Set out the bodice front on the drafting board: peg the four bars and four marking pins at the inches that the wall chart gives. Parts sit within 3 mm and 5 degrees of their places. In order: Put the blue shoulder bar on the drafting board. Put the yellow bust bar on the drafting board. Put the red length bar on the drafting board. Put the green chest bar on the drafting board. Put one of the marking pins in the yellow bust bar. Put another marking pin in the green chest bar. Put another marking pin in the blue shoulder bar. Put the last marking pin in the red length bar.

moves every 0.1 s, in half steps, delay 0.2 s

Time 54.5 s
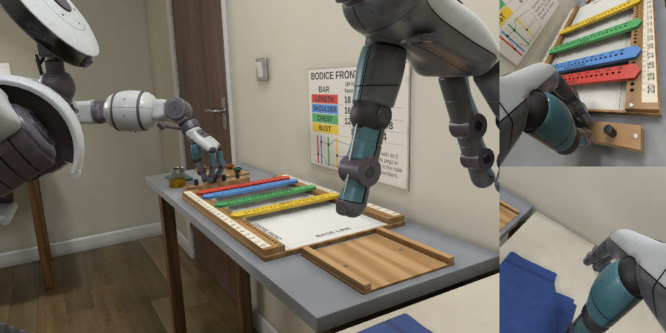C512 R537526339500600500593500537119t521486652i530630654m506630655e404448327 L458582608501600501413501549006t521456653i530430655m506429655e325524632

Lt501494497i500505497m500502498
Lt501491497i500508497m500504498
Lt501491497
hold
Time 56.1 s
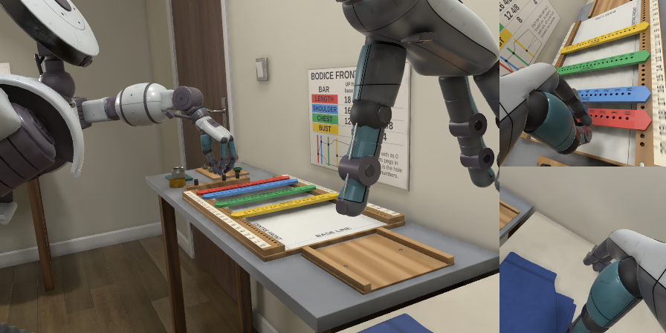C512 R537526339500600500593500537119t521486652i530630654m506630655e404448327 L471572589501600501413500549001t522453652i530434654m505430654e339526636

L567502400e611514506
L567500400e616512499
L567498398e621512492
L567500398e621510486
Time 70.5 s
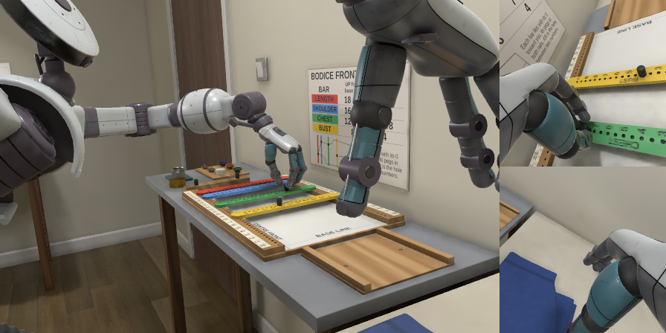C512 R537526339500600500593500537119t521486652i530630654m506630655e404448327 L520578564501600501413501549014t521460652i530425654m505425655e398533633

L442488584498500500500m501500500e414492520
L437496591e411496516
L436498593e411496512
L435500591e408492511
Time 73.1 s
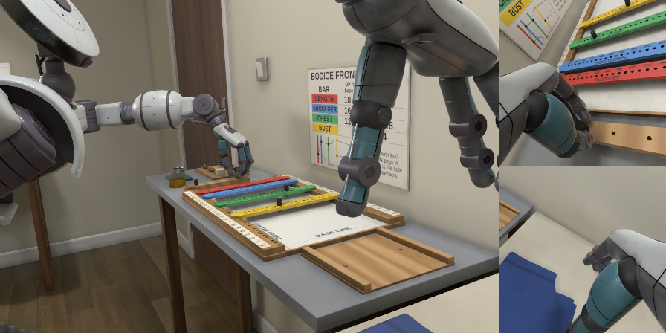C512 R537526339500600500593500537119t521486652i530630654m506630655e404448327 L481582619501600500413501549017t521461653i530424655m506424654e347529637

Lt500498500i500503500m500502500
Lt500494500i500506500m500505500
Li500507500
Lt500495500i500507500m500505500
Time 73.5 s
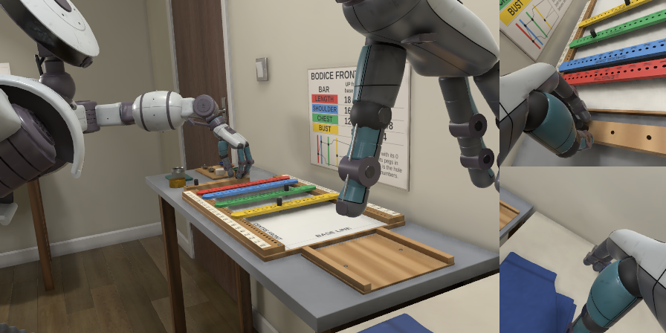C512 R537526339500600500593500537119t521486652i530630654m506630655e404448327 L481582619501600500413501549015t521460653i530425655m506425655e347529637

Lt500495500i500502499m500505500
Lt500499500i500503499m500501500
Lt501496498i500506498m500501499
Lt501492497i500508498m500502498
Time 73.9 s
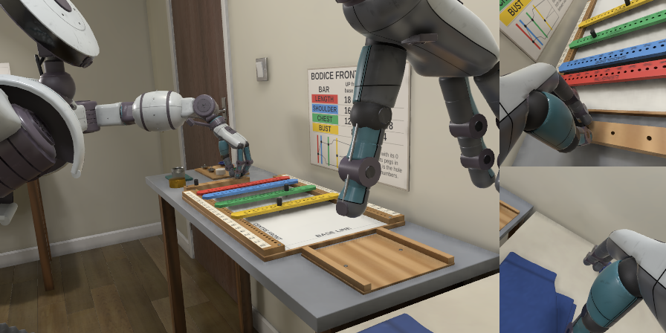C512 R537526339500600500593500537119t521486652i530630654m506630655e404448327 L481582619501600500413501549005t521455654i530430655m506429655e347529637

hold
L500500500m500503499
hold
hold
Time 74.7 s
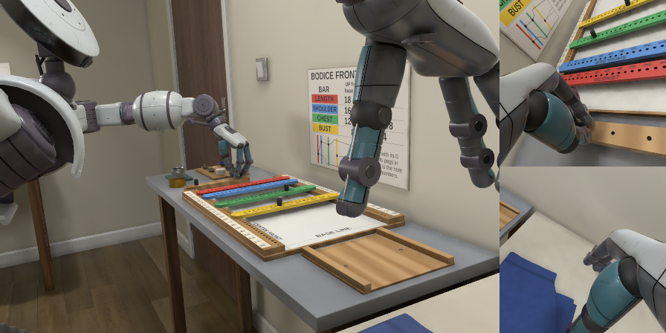C512 R537526339500600500593500537119t521486652i530630654m506630655e404448327 L481581619501600500413501549003t521454653i530432655m506430655e347529637

L529462470
L546472453
L563484434
L573494424e582502503
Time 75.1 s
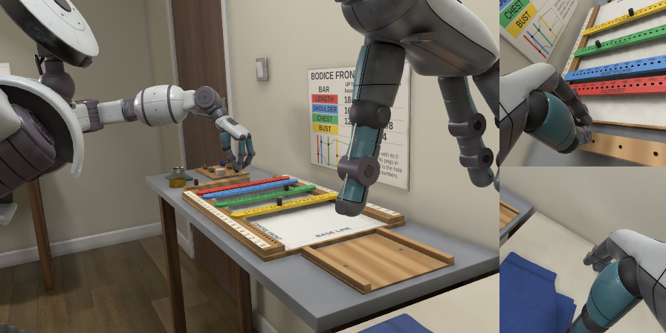C512 R537526339500600500593500537119t521486652i530630654m506630655e404448327 L486573614501600500413501549003t521454653i530432655m506430655e352529637

L579498419
L579500419
L571504424t501491497i499506498m500503498
L561508436t501490497i499507498
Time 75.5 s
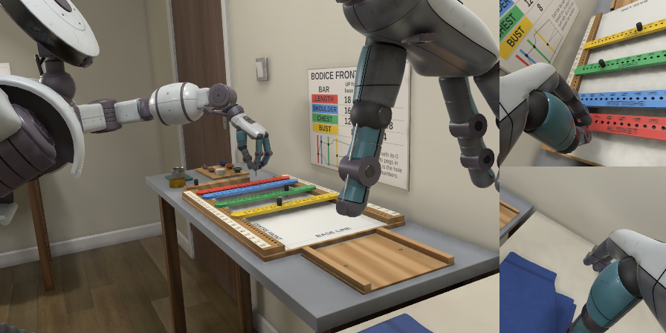C512 R537526339500600500593500537119t521486652i530630654m506630655e404448327 L499572600501600500413501549003t521454653i530432655m506430655e365529638

L543508456m500504498
L526506473t501492498e531500494
L510504488t501494498i500505498m501503499e512494498
hold
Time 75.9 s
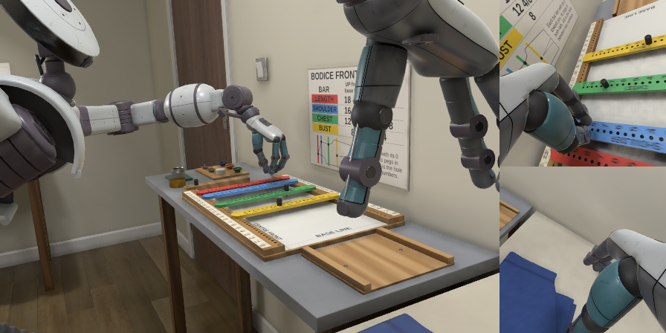C512 R538526339500600500593500537119t521486652i530630654m506630655e404448327 L510574589501600500413500549002t521453653i530433655m505430654e381532637

hold
hold
hold
hold
L500502500
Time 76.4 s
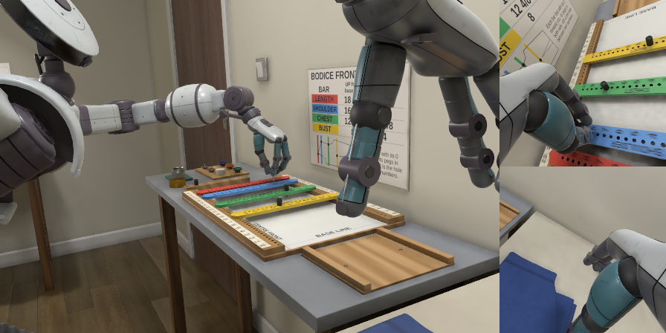C512 R537526339500600500593500537119t521486652i530630654m506630655e404448327 L511574588501600500413501549002t521454653i530433655m506430654e382531636

L502506500
L502510500
L502512500
L500512500
L500512500
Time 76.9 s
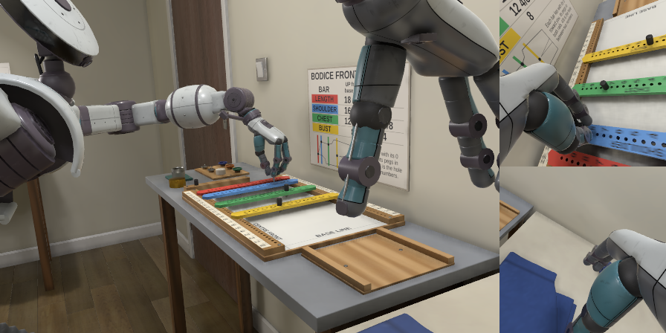C512 R537526339500600500593500537119t521486652i530630654m506630655e404448327 L512575588501600500413501549002t521454653i530433655m506430654e382531636

L500512500
L500512500
L500512500
L500512500
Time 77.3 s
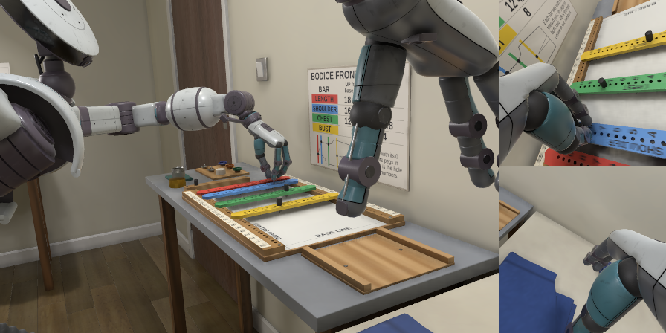C512 R537526339500600500593500537119t521486652i530630654m506630655e404448327 L512578588501600500413501549002t521454653i530433655m506430654e382532636

L500512500
L500510500
hold
L500502500
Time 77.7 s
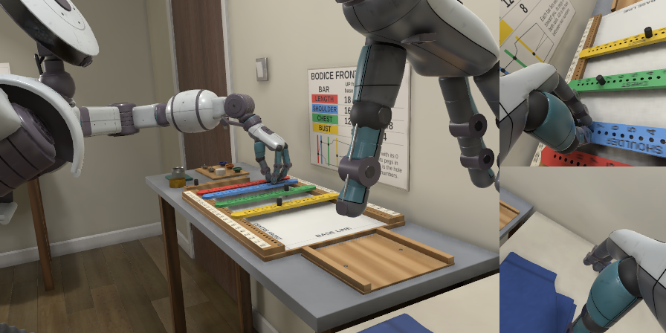C512 R537526339500600500593500537119t521486652i530630654m506630655e404448327 L512580588501600500413501549002t521454653i530433655m506430654e382533636

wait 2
Lt501496499i499502499m500502499
L500498500t500499500i500501500m500501500
Lt500501500i500499500m500499500
hold
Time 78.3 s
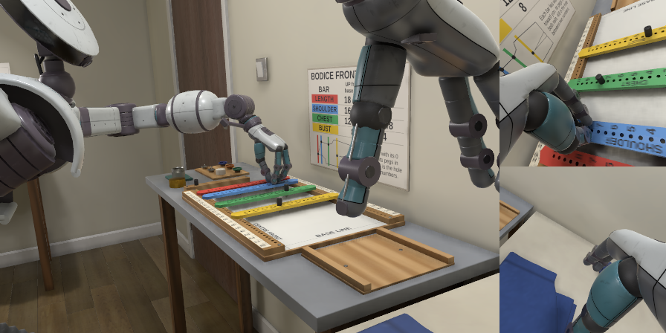C512 R537526339500600500593500537119t521486652i530630654m506630655e404448327 L512581588501600500413501549003t521454653i530433655m506430654e382533636

Lt500501500i500499500m500499500
L500498500t500501500i500499500m500498500
L500492500t500505500i500495500m500495500
L498484500t500506500i500489500m500493500
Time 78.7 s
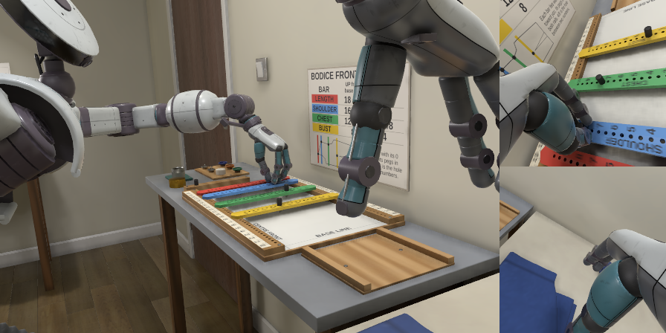C512 R537526339500600500593500537119t521486652i530630654m506630655e404448327 L512580588501600500413501549005t521456653i530431655m506428655e382533636

L486472503i500492500m500496500
L473466507t501501500i499497500m500499500
L448468514m500501500
L424476518
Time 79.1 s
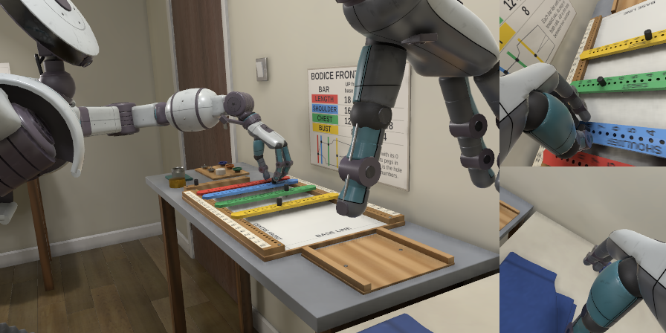C512 R538526339500600500593500537119t521486652i530630654m506630655e404448327 L511578588501600500413501549018t521461653i530423655m506422655e381532636

L406488521m500501500
L397494525e393482503
L393498526e386480498
L391498526e385478493
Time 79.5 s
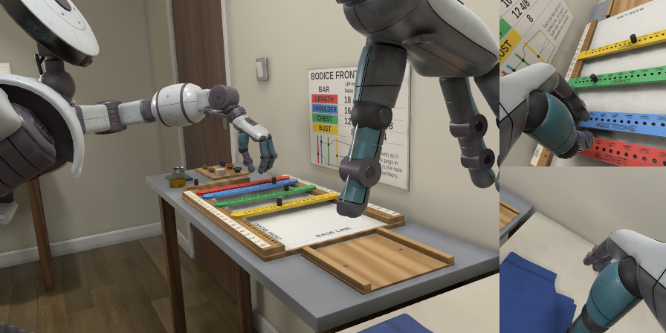C512 R537526339500600500593500537119t521486652i530630654m506630655e404448327 L497573591502600501413501549017t521461653i530423655m506423655e367530638

L391502526
L391502526
L393502524
L396504523
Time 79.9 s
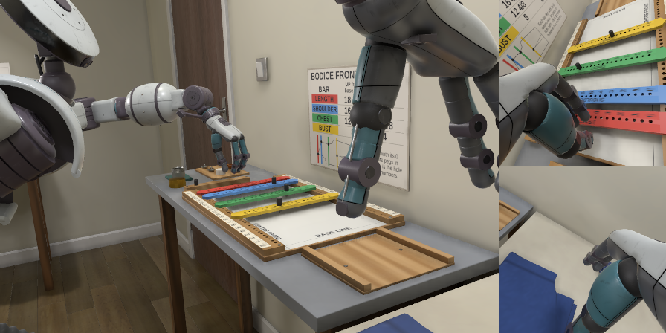C512 R537526339500600500593500537119t521486652i530630654m506630655e404448327 L475572596502600501413501549017t522461653i529423655m506423655e343526636

L411508522
L426512520
L450512513
L469508508500500502500
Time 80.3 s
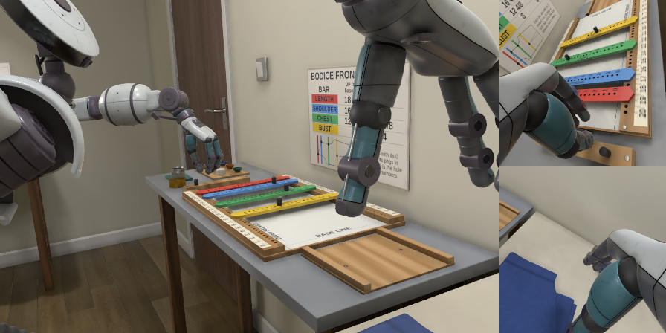C512 R537526339500600500593500537119t521486652i530630654m506630655e404448327 L455573600502600501413501549017t522461653i529423655m506423655e321523630

L486506503
hold
hold
hold
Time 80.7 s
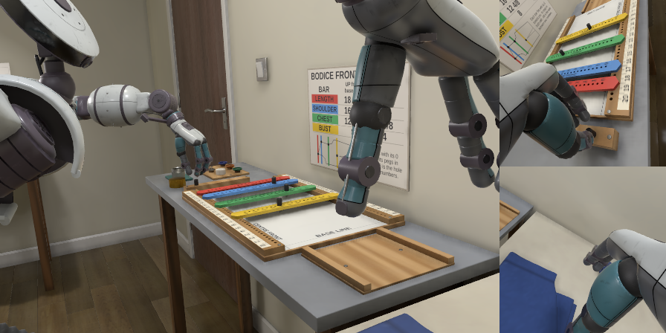C512 R537526339500600500593500537119t521486652i530630654m506630655e404448327 L447575602501600501413501549017t522461653i529423655m506423655e313521627

L500508500
L500518500
L498528500
L498528502
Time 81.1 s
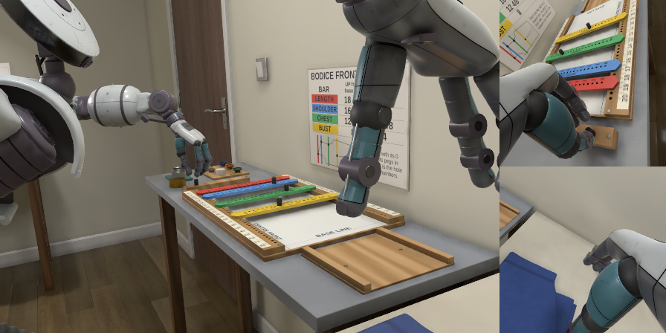C512 R537526339500600500593500537119t521486652i530630654m506630655e404448327 L447575602501600501413501549017t522461653i529423655m506423655e313521627

L500524500
L500518500
hold
L500504500
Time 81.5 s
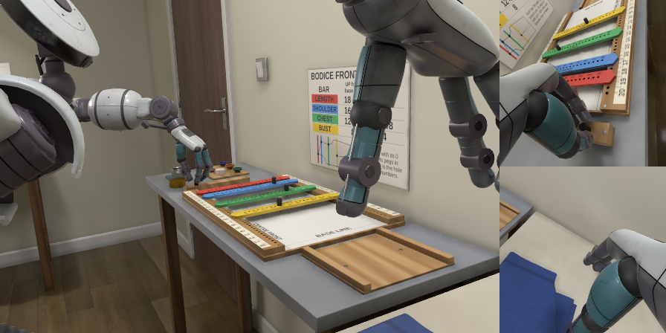C512 R537526339500600500593500537119t521486652i530630654m506630655e404448327 L447581602501600501413501549017t522461653i529423655m506423655e314521627

hold
Lt500498500i500505500m500504500
Lt500496500i500506500m500505500
Li500507500m500505500
Lt500496501i500507500m500505500
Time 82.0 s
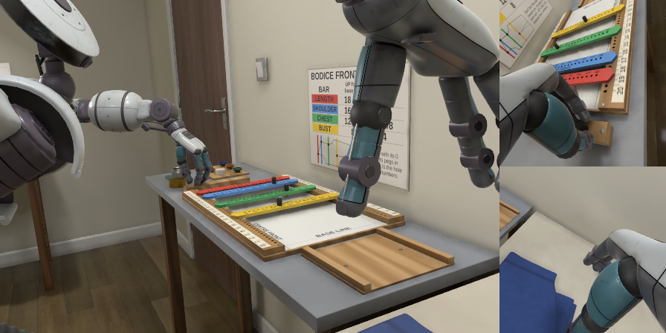C512 R537526339500600500593500537119t521486652i530630654m506630655e404448327 L447582602501600501413501549016t522460653i529424655m506424655e313521627

Lt500497500i500501499m500506499
Lt500496500i500500499m500500499
Lt500498499i500505499m500501499
Lt500495498i500508498m500502499
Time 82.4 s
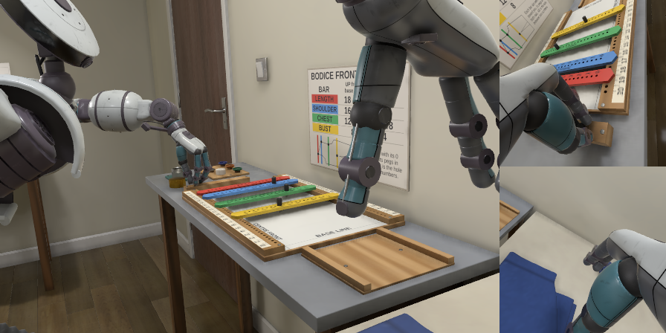C512 R537526339500600500593500537119t521486652i530630654m506630655e404448327 L447582602501600501413501549006t522456654i530430656m506430655e314521627

Lt500493498i500510498m500505499
hold
Lt501492497m500504498
Lt501490497i499507497m501504498
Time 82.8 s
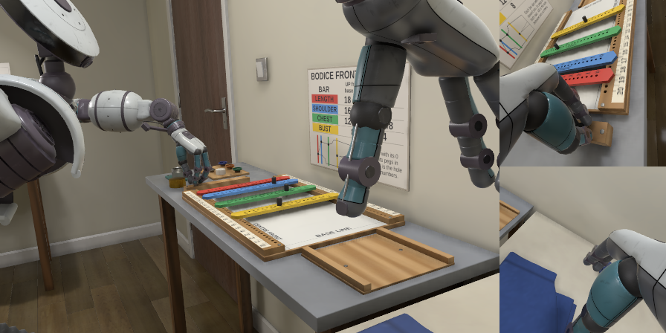C512 R537526339500600500593500537119t521486652i530630654m506630655e404448327 L447582602501600501413501549003t522455653i530432655m506430655e314521627

Li499507497
Lm501505498
Lm500505498
L500498502
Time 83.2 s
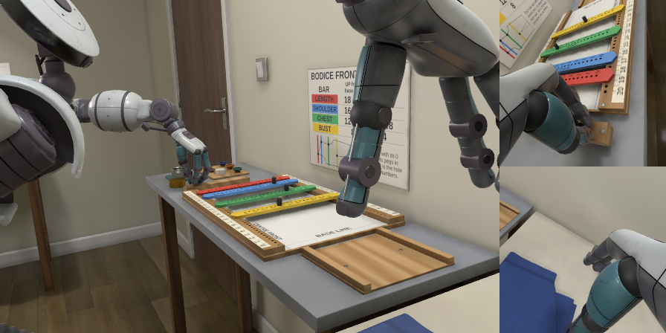C512 R537526339500600500593500537119t521486652i530630654m506630655e404448327 L447582602501600501413501549002t522454653i530434655m506430655e314521627

L500492502
L500480502
L506466497
L517458491
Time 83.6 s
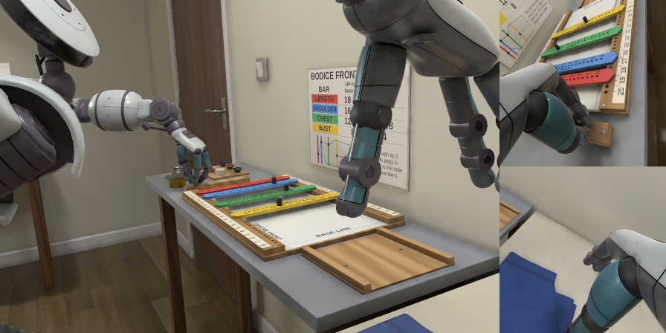C512 R537526339500600500593500537119t521486652i530630654m506630655e404448327 L447581602501600501413501549001t522454653i530434655m506430655e314521627

L540462476
L564472462
L586486450
L595496444
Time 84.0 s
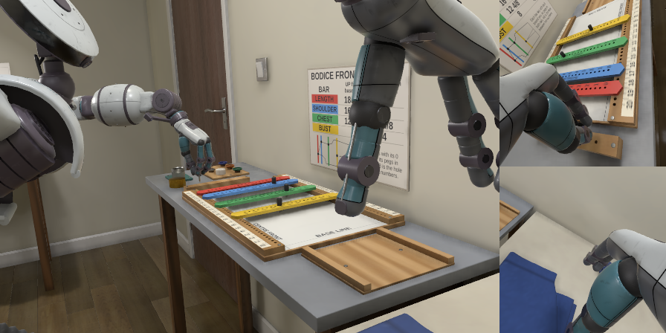C512 R537526339500600500593500537119t521486652i530630654m506630655e404448327 L452574599501600501413501549001t522454653i530434655m505430655e317521629

L594502444e613518528
L582506450
L559506465
L535508477
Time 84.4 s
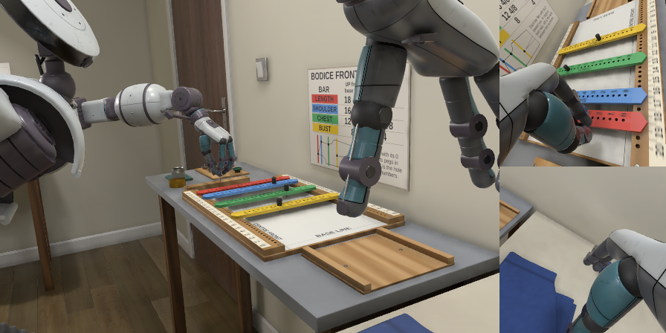C512 R538526339500600500593501537119t521486652i530630654m506630655e404448327 L471573589500600501413500549001t522454653i530434655m505430655e339526635

L515504491
hold
hold
hold
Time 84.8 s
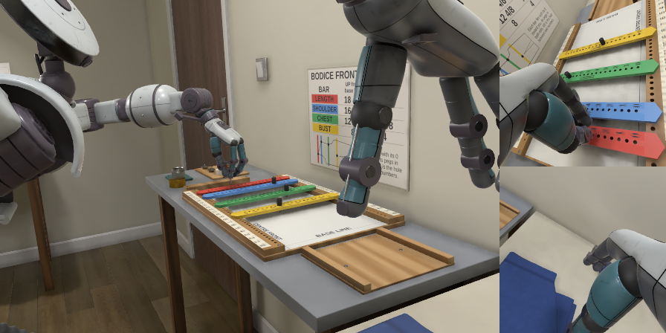C512 R537526339500600500593500537119t521486652i530630654m506630655e404448327 L477574585501600501413500549001t522454653i530434655m505430655e350528637

hold
L500502500
L500504500
L500508500
L500510500
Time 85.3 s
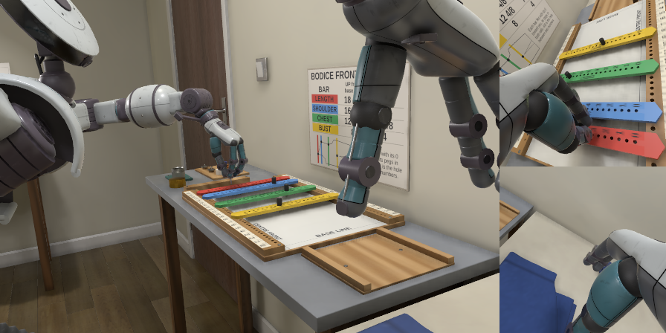C512 R537526339500600500593500537119t521486652i530630654m506630655e404448327 L477574585501600501413501549001t522454653i530434655m505430655e349528637

L498512500
L498512500
L500512500
L500512500
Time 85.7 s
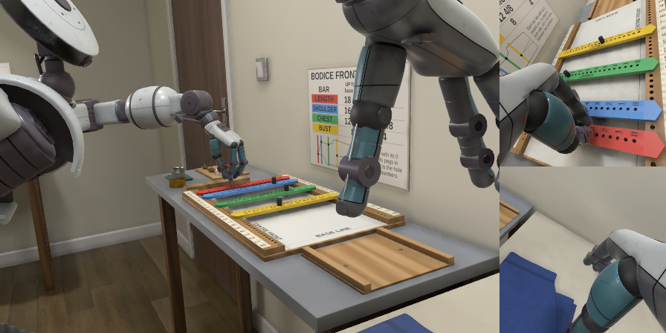C512 R537526339500600500593500537119t521486652i530630654m506630655e404448327 L477576585501600501413501549001t522454653i530434655m505430655e349528637

L500512500
L500512500
L500512500
L500512500
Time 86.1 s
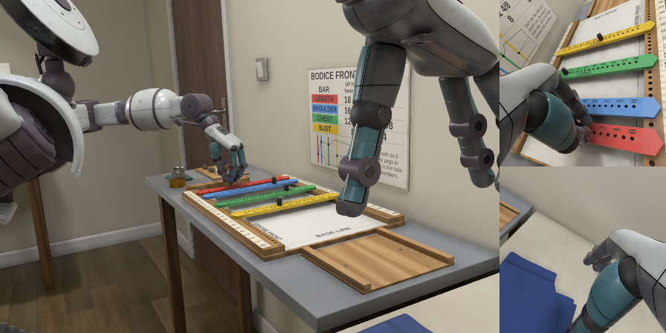C512 R537526339500600500593500537119t521486652i530630654m506630655e404448327 L477578585501600501413501549001t522454653i530434655m505430655e349529637

L500510500
L500506500
hold
hold
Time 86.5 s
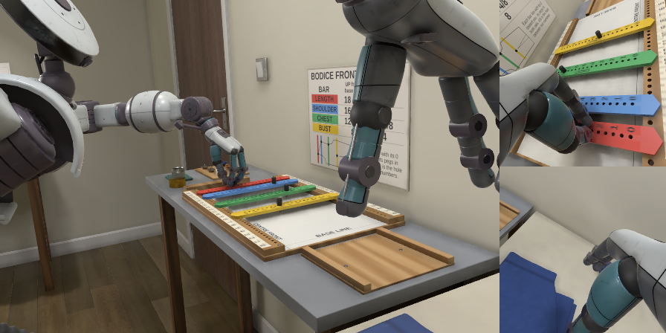C512 R537526339500600500593500537119t521486652i530630654m506630655e404448327 L477581585501600501413501549001t522454653i530434655m505430655e349529637

Lt500495499i500504499m500503499
L500498500t500499500i500501500m500501500
Lt500501500i500499500m500499500
hold
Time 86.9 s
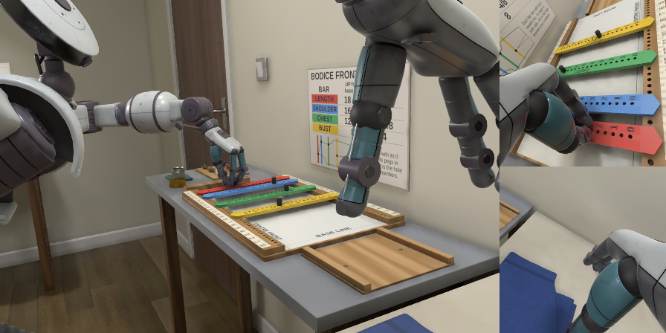C512 R537526339500600500593500537119t521486652i530630654m506630655e404448327 L477581585501600501413501549002t522454653i530433655m505430655e349529637

Lt500501500i500499500m500499500
L500498500i500499500m500499500
L500492500t500505500i500495500m500495500
L500482500t500506500i500487500m501493499
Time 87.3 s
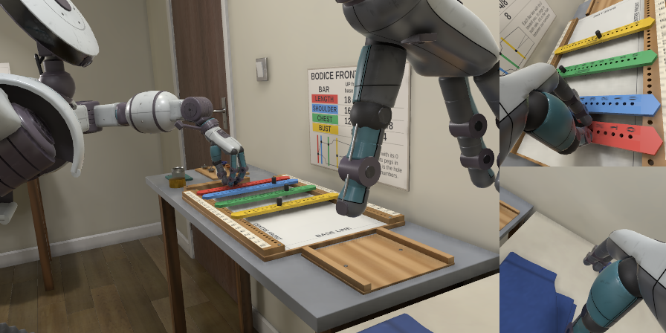C512 R537526339500600500593500537119t521486652i530630654m506630655e404448327 L477580585501600501413501549005t521456653i530432655m505429655e349529637

L496466501i500491499
L490454500t500501500i500498500m500501500
L471446499t500502500i499500500m500499500
L451446499t500505500i500496500m500496500
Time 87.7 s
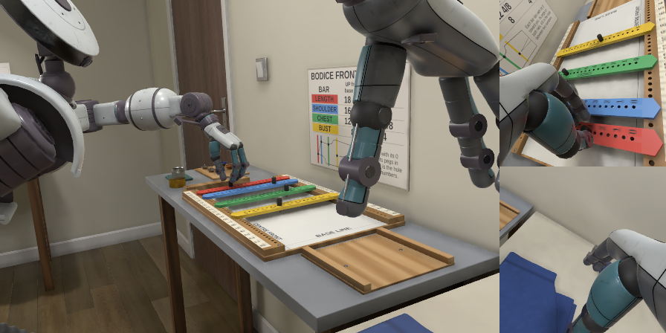C512 R537526339500600500593500537119t521486652i530630654m506630655e404448327 L477576585501600501413501549019t521461653i530422654m506422654e349528637

L431446498t500509500i500492500m500491500
L418446499t500511500i500490500m500490500
L412446498t500511500i500489500m500489500
L410448498t500511500i500489500m500489500
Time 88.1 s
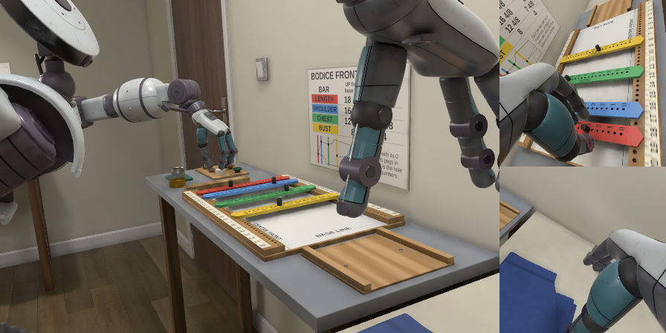C512 R537526339500600500593500537119t521486652i530630654m506630655e404448327 L466565584502600501413501549030t521467653i530417655m506417654e340525636

L414450497
L422454496t500504500e422492476
L441464499
L461476499
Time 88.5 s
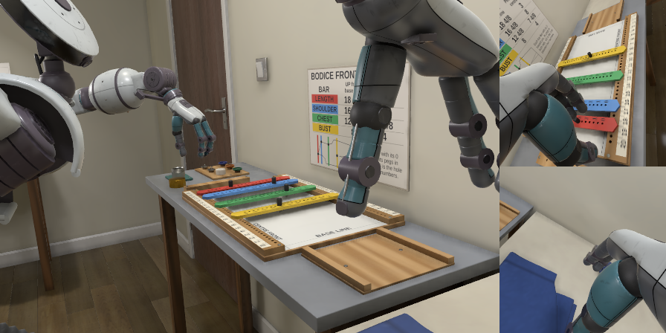C512 R537526339500600500593500537119t521486652i530630654m506630655e404448327 L449554584502600501413501548054t521479653i530405655m506405654e322521631

L482490501
hold
hold
hold
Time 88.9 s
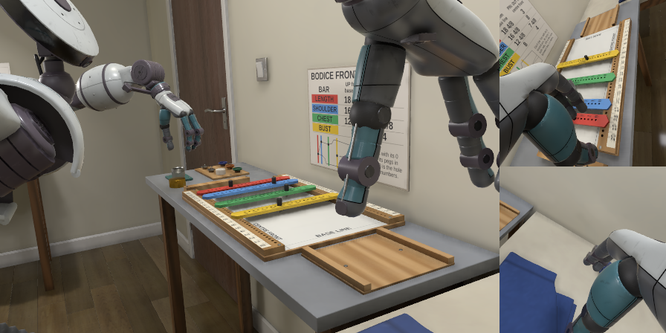C512 R537526339500600500593500537119t521486652i530630654m506630655e404448327 L441550584502600501413501549055t521480653i530405655m506404654e313520627

hold
hold
hold
hold
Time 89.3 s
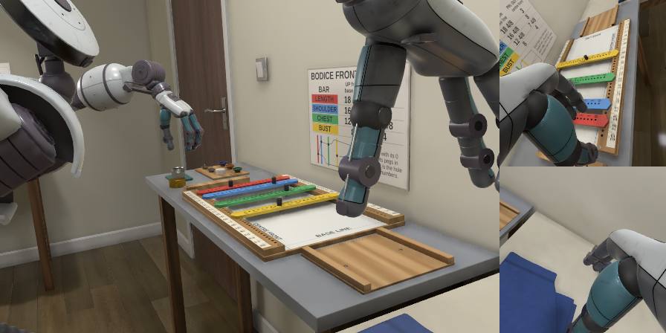C512 R537526339500600500593500537119t521486652i530630654m506630655e404448327 L442550584501600501413501549055t521480653i530405655m506404654e314520627

hold
hold
hold
hold
